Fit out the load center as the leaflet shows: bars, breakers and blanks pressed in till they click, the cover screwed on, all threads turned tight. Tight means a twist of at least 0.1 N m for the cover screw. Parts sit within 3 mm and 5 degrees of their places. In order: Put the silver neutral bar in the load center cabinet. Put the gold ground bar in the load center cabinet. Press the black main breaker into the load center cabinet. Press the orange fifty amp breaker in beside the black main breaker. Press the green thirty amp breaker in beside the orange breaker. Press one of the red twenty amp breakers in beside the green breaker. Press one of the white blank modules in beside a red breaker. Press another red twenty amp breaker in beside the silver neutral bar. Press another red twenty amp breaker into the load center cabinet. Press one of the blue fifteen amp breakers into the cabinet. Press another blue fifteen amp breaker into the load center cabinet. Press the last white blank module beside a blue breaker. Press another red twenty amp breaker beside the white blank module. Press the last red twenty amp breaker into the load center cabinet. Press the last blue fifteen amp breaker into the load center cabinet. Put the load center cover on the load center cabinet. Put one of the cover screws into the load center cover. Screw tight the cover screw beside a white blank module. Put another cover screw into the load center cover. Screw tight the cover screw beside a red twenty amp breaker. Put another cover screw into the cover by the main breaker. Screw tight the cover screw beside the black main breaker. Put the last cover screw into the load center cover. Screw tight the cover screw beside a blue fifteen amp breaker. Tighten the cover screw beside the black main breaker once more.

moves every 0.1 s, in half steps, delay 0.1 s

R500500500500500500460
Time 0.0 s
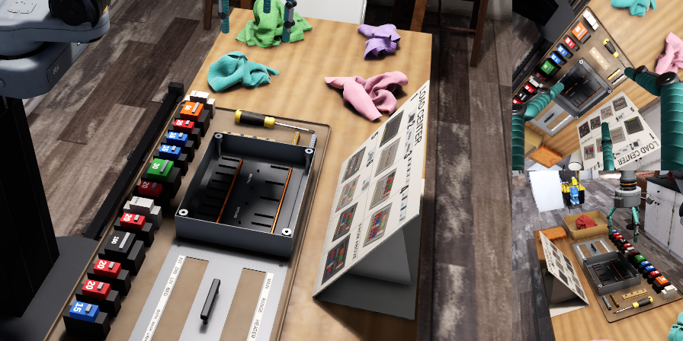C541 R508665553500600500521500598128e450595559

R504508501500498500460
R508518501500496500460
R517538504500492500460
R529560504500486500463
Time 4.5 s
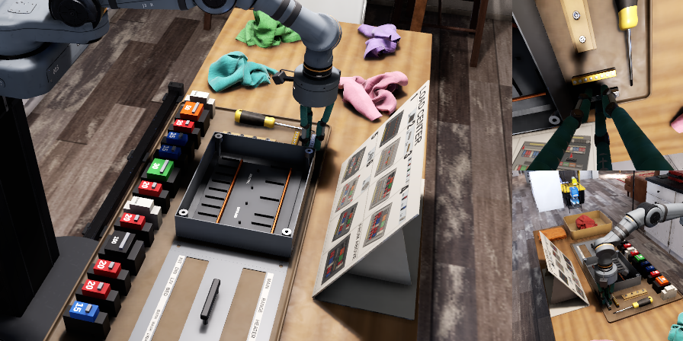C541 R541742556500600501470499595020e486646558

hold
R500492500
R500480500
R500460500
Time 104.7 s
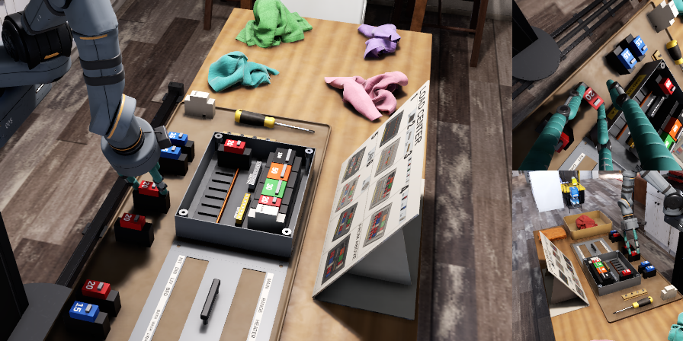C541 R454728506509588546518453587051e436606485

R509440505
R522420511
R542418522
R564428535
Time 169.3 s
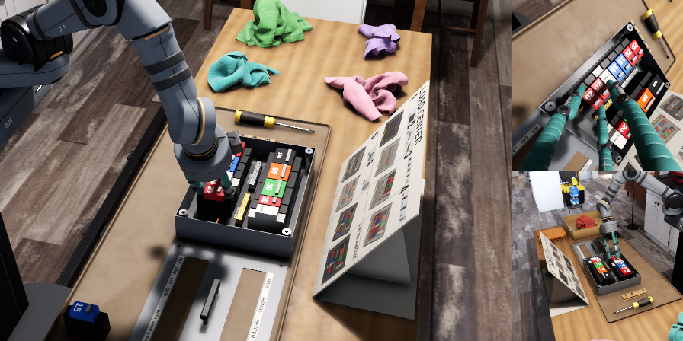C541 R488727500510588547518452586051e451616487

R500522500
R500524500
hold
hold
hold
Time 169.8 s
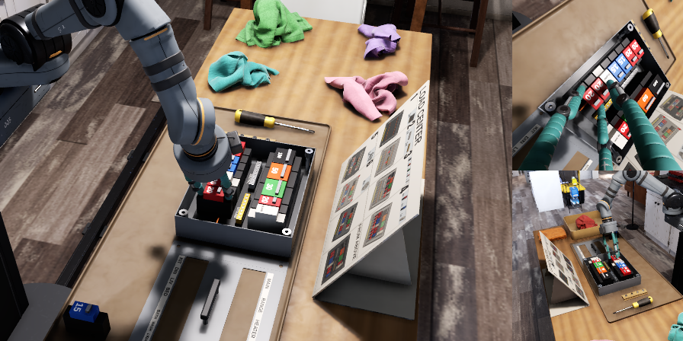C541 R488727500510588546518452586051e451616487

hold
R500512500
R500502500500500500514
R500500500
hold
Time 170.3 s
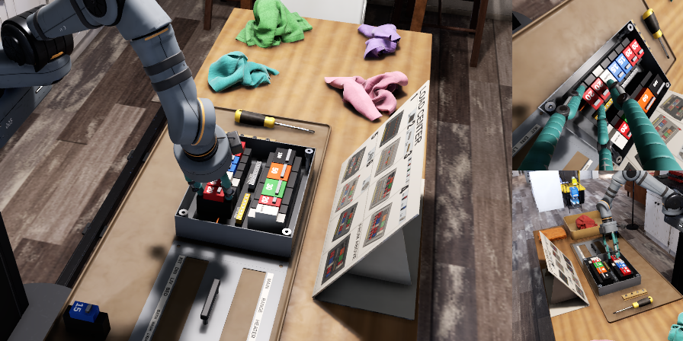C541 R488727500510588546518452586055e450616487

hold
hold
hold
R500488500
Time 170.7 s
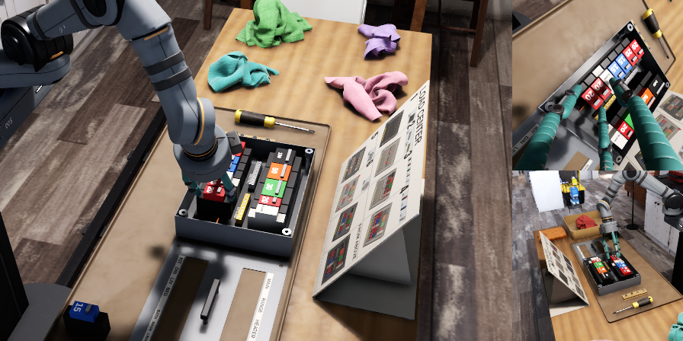C541 R488727500510588547518452586065e450616487

R500474500
R498462498
R495460495500500500497
R482470476
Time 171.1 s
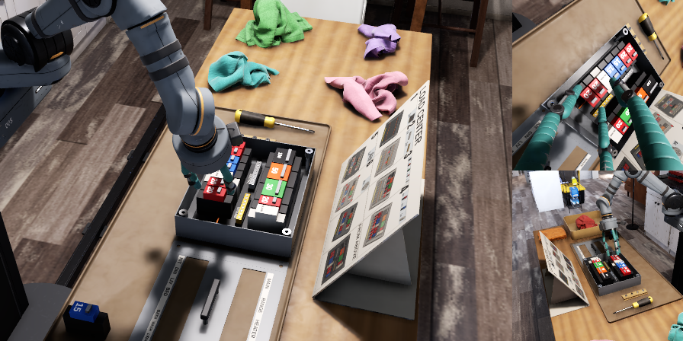C541 R487720500510588546518453586065e447611489

R467484454
R453494432
R443500419500500502500
R439502416
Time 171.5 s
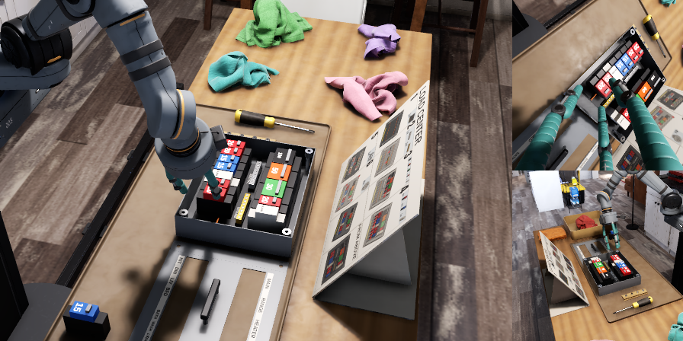C541 R478717487510588546518453586062e442609480

R441502416
R441500416
R439500414
R439500414
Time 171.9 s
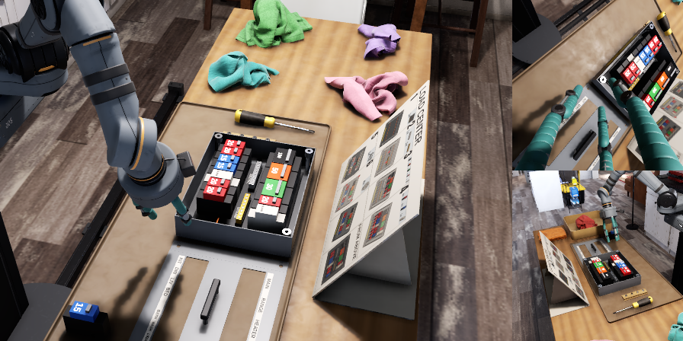C541 R465717468510588546518453586062e434610467

R439500414e464514447
R441502418
R441502418
R441500416
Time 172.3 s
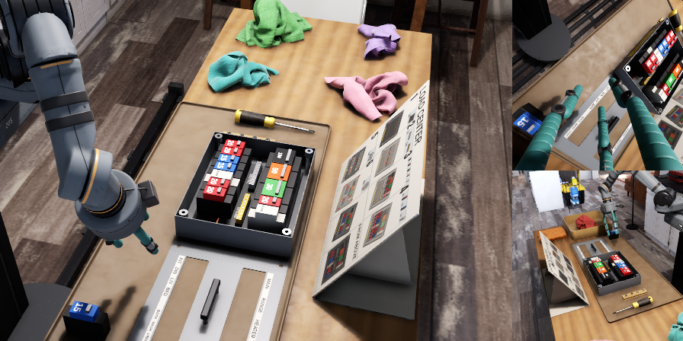C541 R454717452510588546518453586062e428612458

R439502416498502500500
R446502423
R454504434
R462506447
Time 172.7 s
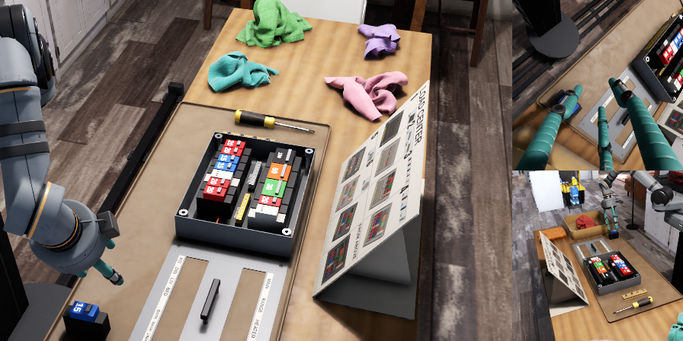C541 R442718434510588546519453586062e420615445

R469508458
R482508472
R490508485
hold
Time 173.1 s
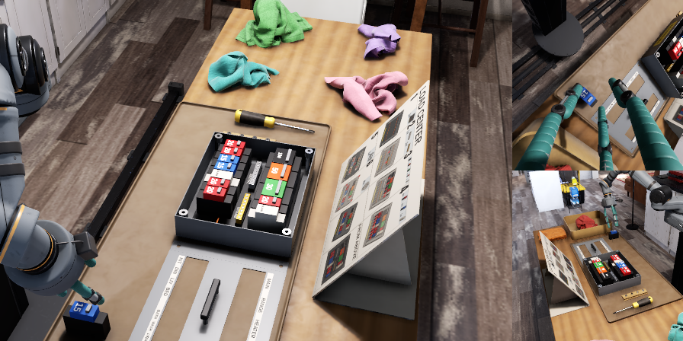C541 R436719426510588546519453586062e415618438

R500502498
hold
hold
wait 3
R500512502
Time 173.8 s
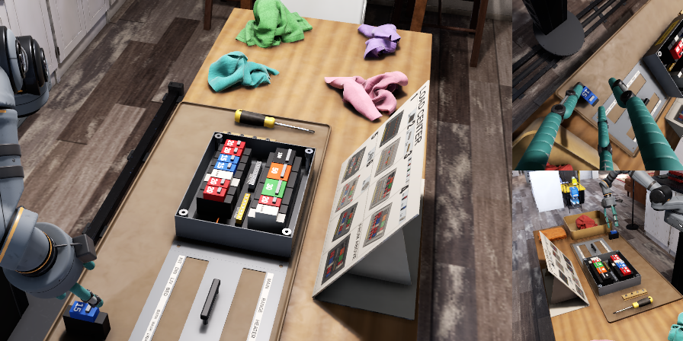C541 R436720426510588546519453586062e415619437

R500526502500498502500
R500536502
R500540500
R500532500
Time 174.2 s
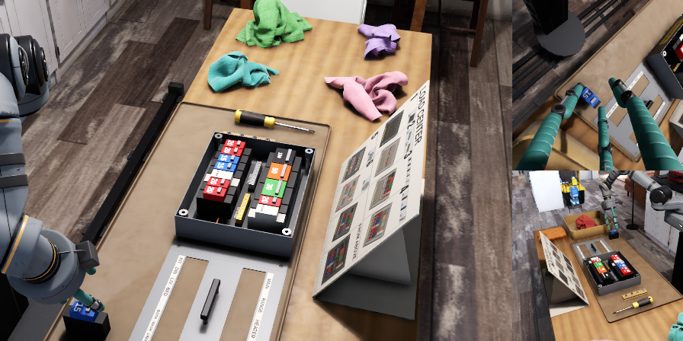C541 R436726426509588546518453586062e416623435

R500520498
hold
hold
hold
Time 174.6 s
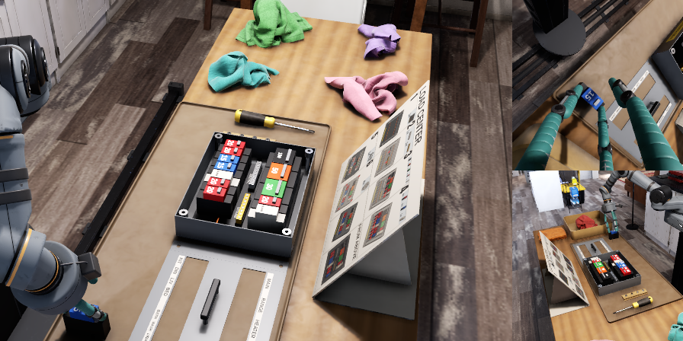C541 R436729426509588546519453586062e416625434

hold
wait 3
R500502500500500500460
R500504500500500500460
R500502500500500500460
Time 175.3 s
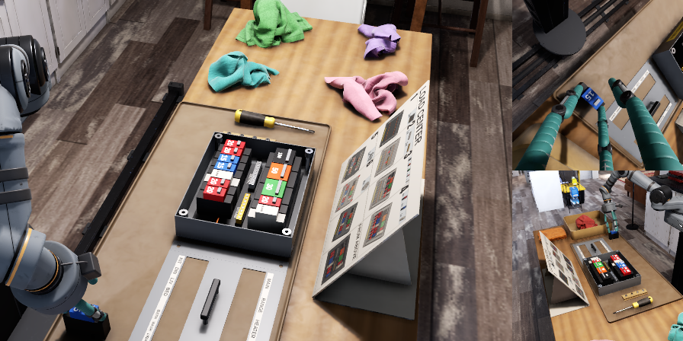C541 R436730426509588546519453586059e416625434

R500500500500500500460
R500500500500500500460
R500500500500500500460
R500500500500500500460
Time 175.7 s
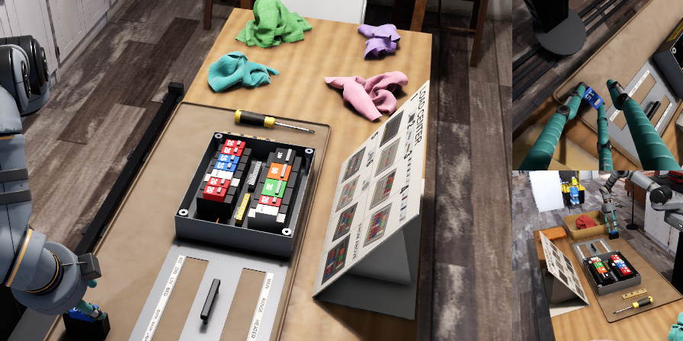C541 R436730426509588546519453586052e416625434

R500498502
R500484502
R500468502
R503442504
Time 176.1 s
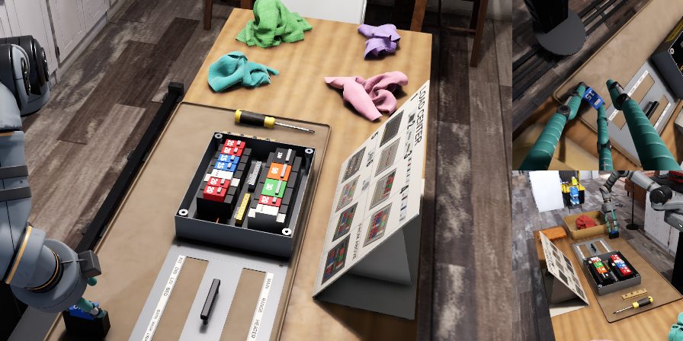C541 R436726426509589545519454587051e416623435

R507420509
R515408520
R525408535
R540422551
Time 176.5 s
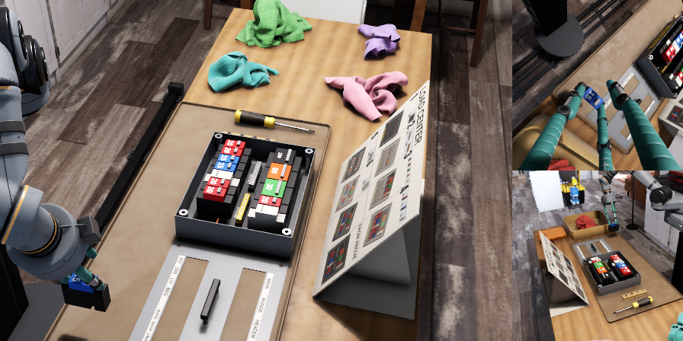C541 R438710429509589545519454587051e416614441

R550440565
R558466576
R563484582
R565494583
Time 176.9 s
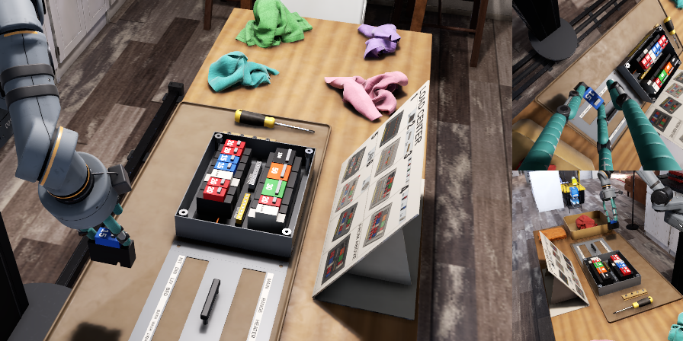C541 R451699446509589545519454587051e422604458

R565498583
R565500583502500498500
R565500583
R565498583e533500562
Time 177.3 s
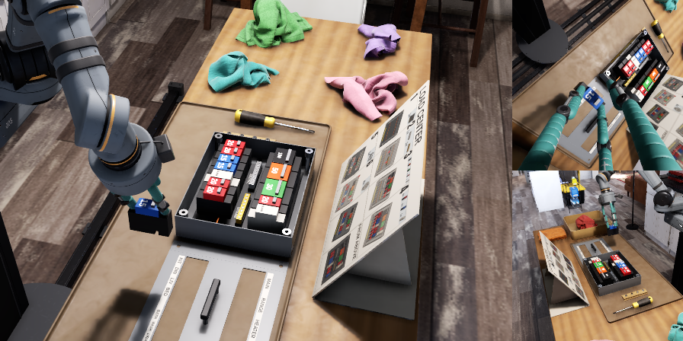C541 R465699464509588546518453586051e429602470

R565498583
R565498585
R562500580
R555504571
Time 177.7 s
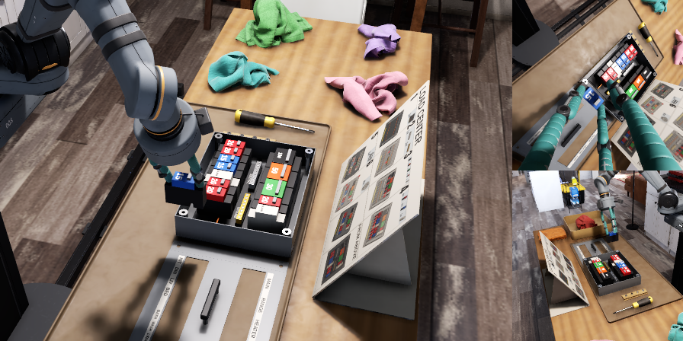C541 R477699481509588546518453586051e435602480

R545514560
R531536542
R516556524
R507566509
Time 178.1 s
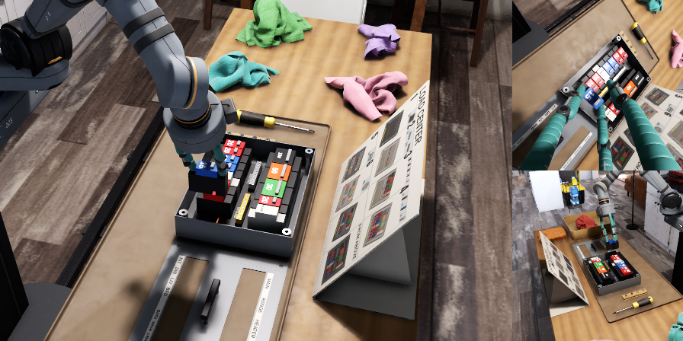C541 R486705492509588546518453586051e441604488

R502570502
R498562502
R498552502
R500536502
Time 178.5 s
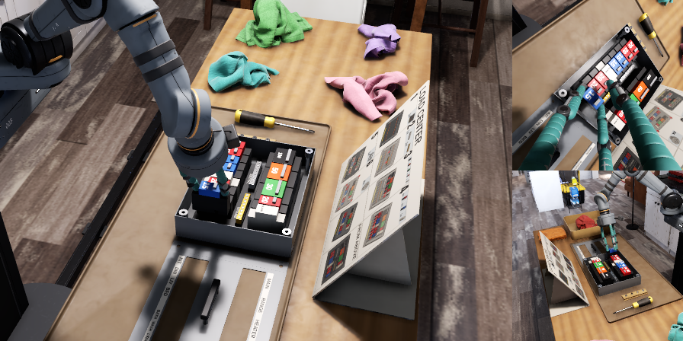C541 R486719493509588547518452586051e446611485

R500520502
R500508500
R498502500
hold
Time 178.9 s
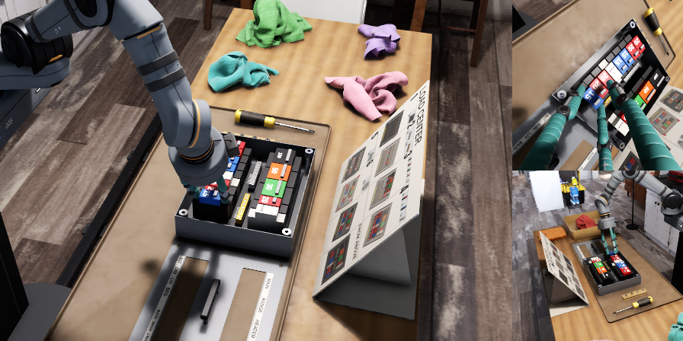C541 R486723494510588546518453586051e448614484

hold
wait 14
R500502500
hold
R502504498
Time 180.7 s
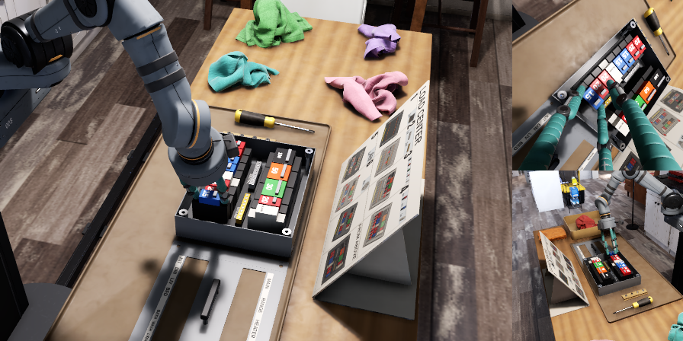C541 R486724494510588546518453586051e448614484

R502506498500502500500
R500506500
R500504500
R500504500
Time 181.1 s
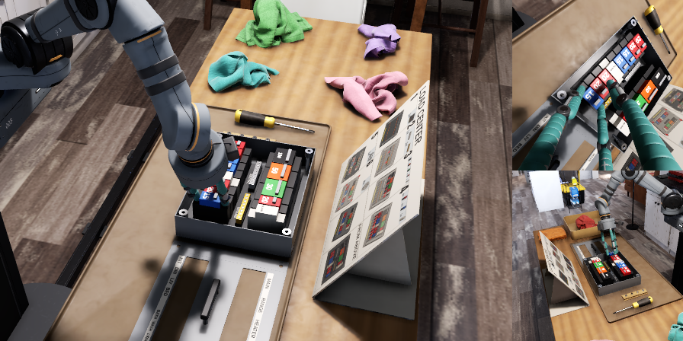C541 R486725494510588546519453586051e449615483

R500504500
hold
hold
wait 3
R500508500
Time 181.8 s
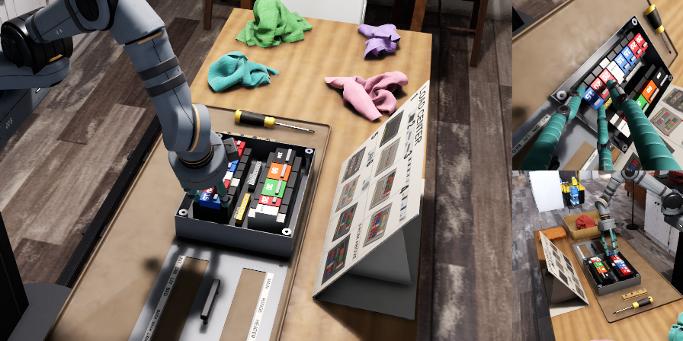C541 R486726494510588546519453586051e449616483

R500514500
R500516500
R500518500
R500520500
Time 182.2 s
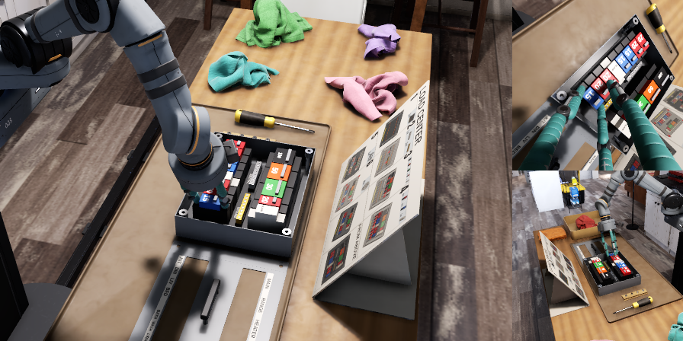C541 R486727494510588546519453586051e449617483

R500522500
hold
hold
hold
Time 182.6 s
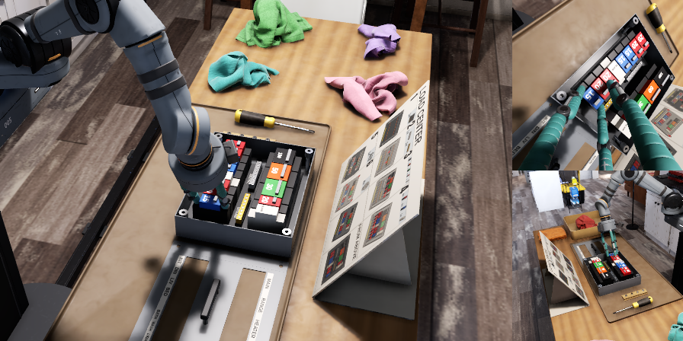C541 R486727494510588546519453586051e450617483

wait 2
R500510500
R500500500500498500514
hold
R500498500
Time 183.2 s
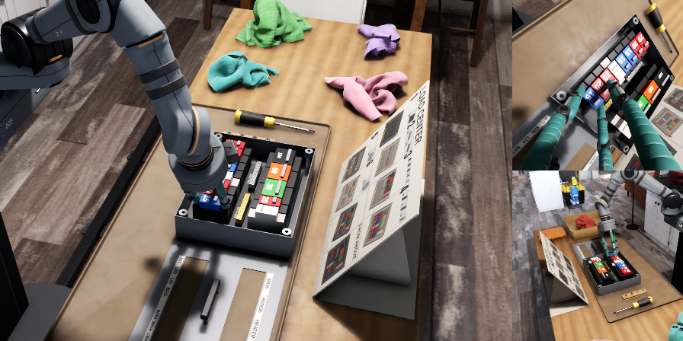C541 R487727494510588546519453586055e449616483

hold
hold
hold
hold
hold
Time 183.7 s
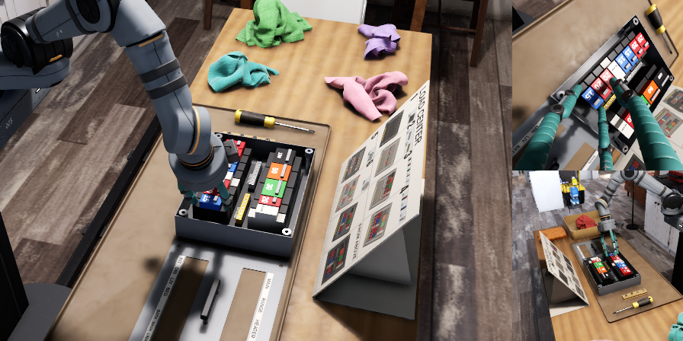C541 R486727494510588546519453586065e449616483

R500490500
R500478498
R498474488
R499478478498500500477
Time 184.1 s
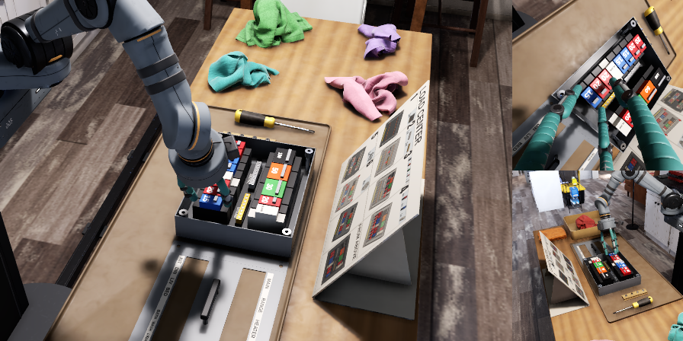C541 R486723493510588546518453586065e449615483

R502488471494494501500
R501496467490488499500
R501500451484484500500
R502500429480480499500
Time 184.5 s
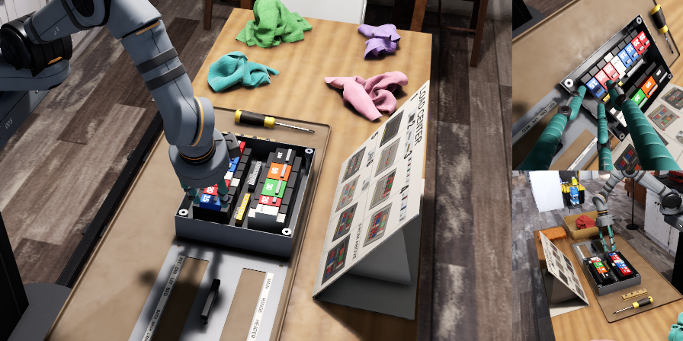C541 R486721487507591542513458590044e448613482

R501502413478476499500
R500502405476476500500
R502502405475476498500
R502502407473474498500
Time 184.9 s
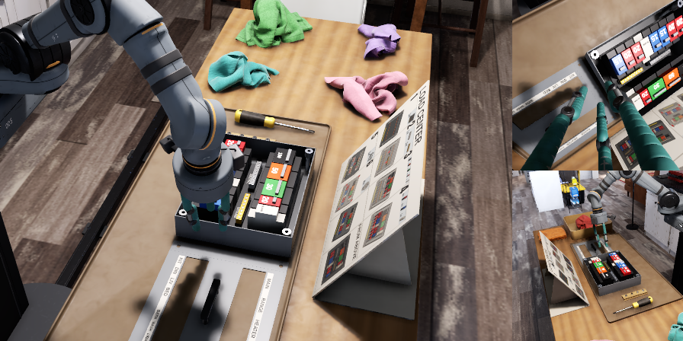C541 R487721465502597525494476597042e449615477

R501502415474474500500
R502504429476476500500
R502506447478480499500
R502506459482482499500
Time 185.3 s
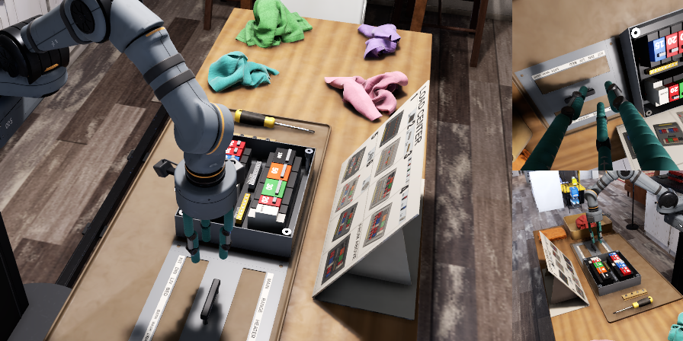C541 R487722450500600509478491597042e449616475

R500510462486486498500
R501518455492492499500
R500528458496498501500
R501536467
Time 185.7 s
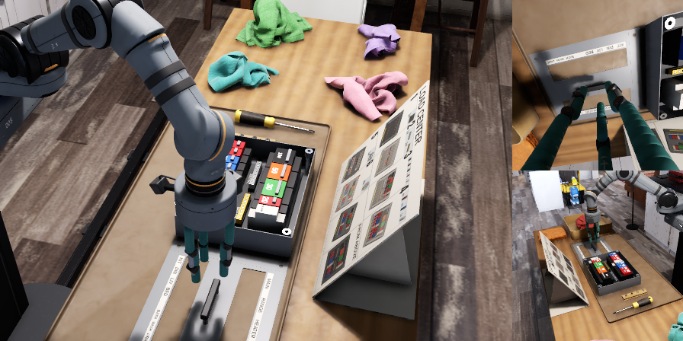C541 R488725441500600501470499595042e450618473

R502530484e507528491
R501518496
R500508502
hold
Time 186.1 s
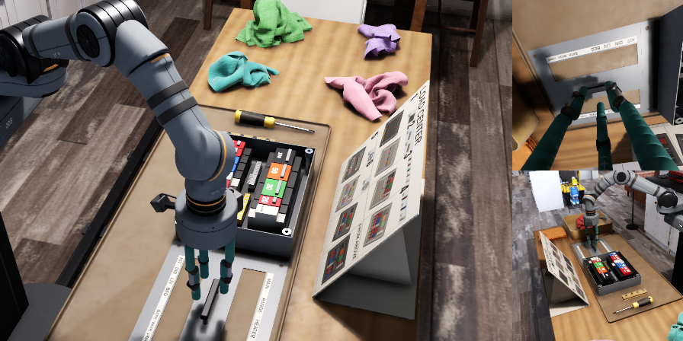C541 R488731438500600500470500595042e451624470

hold
hold
hold
hold
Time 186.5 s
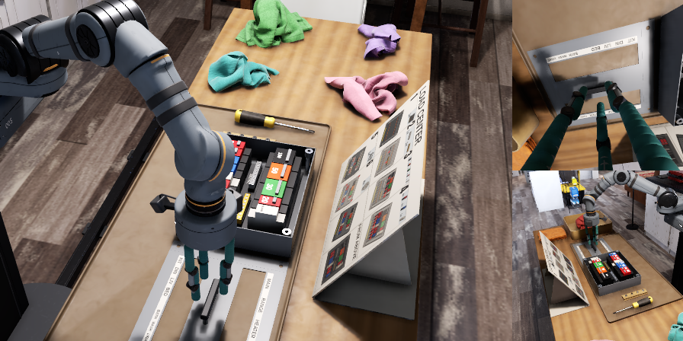C541 R488731438500600500470500595042e451624470

hold
R500514500
R498530502
R498542502
R500544502500500498500
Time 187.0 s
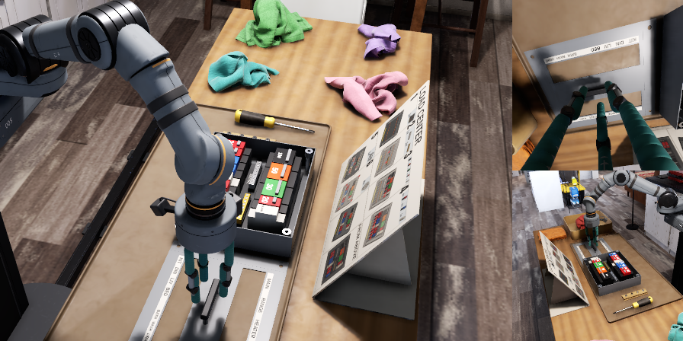C541 R488734438500600500470500595042e452625469

R500534500
R500520500
R500508500
hold
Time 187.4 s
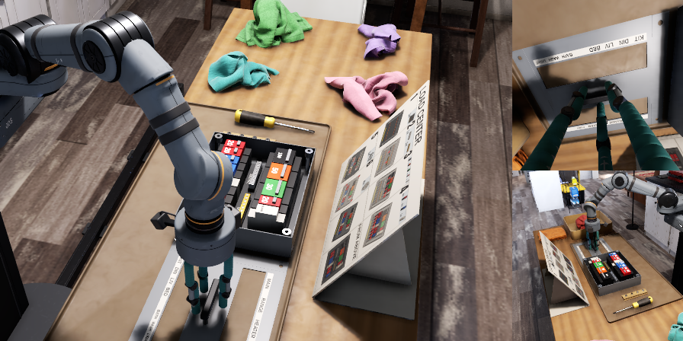C541 R488741438500600500470500595042e453630468

hold
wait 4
R500500500500500500460
R500500500500500500460
R500500500500500500460
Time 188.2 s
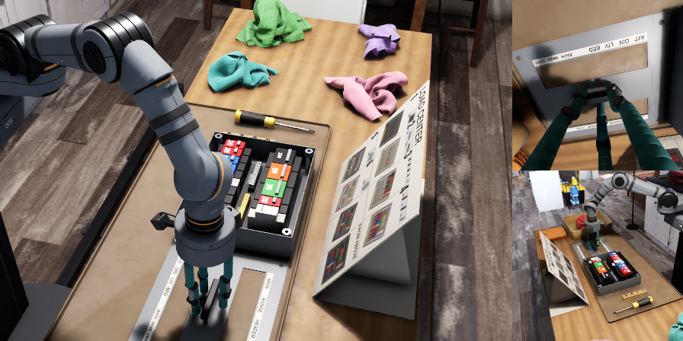C541 R488742438500600500470500595042e453630468

R500500500500500500462
hold
hold
hold
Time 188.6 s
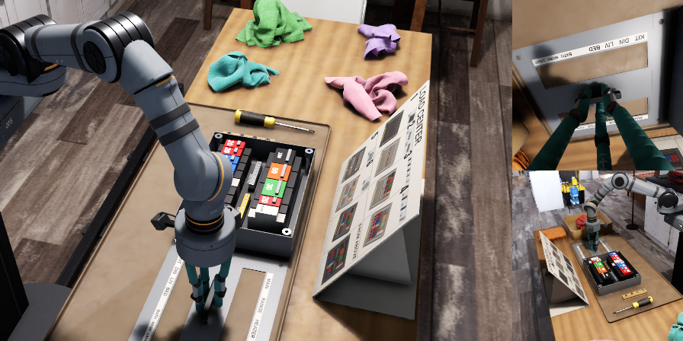C541 R488742438500600500470500595023e453630468

hold
hold
hold
R500494500
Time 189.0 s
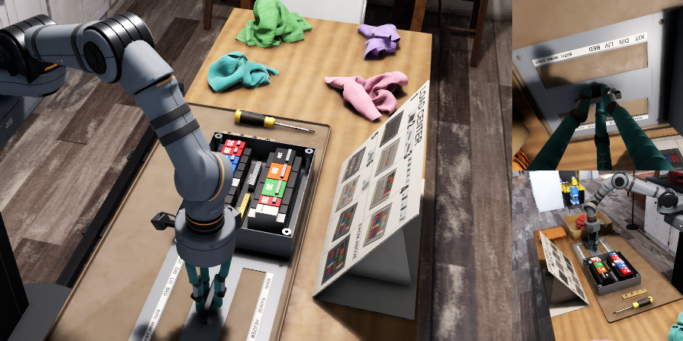C541 R488742438500600500470500595022e453630468

R500482500
R502456500
R500428500
R500412500
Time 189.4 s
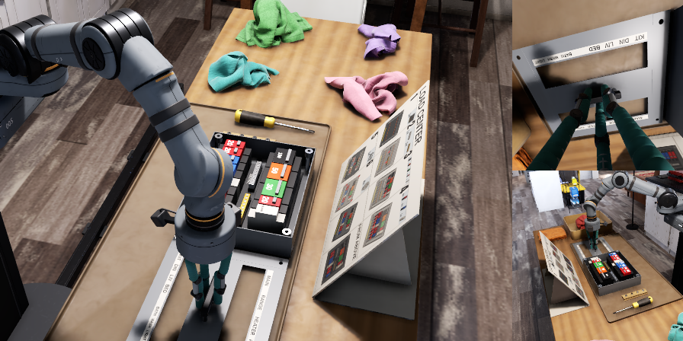C541 R488736438500600500470500595022e451624470

R500410502
R501428510
R506452525
R512472551
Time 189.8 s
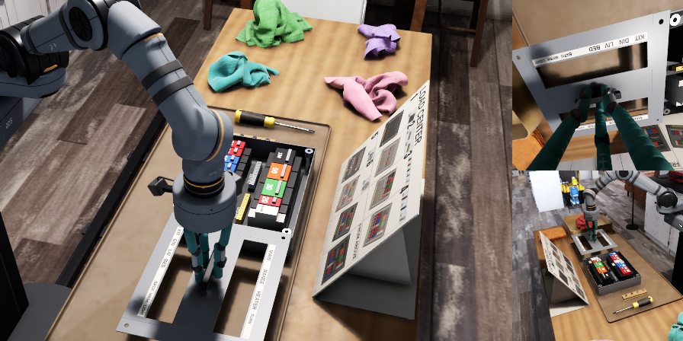C541 R488720440500600500470500595022e448616474

R519486574
R522496590
R523498598
R523496600
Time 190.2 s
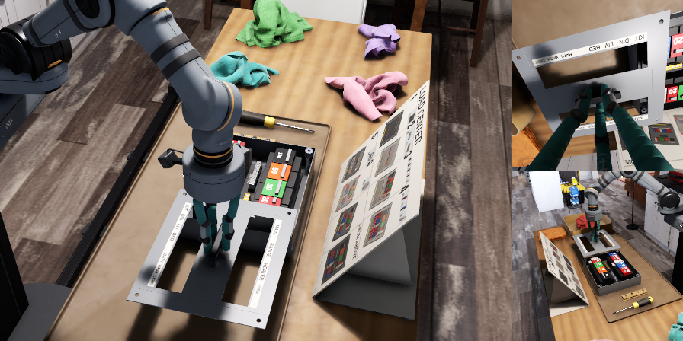C541 R492718457500600500470500595022e450612486

R521496602
R521496602
R523496602
R523496602502498500500
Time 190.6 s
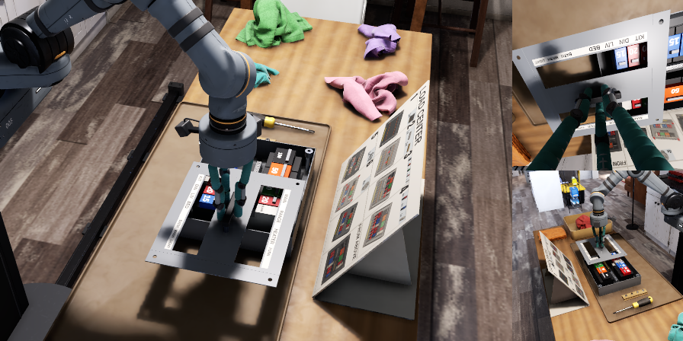C541 R496717476500600500470500595022e452610497

R523496602
R520498594
R519500588e509512561
R517502572e506512552
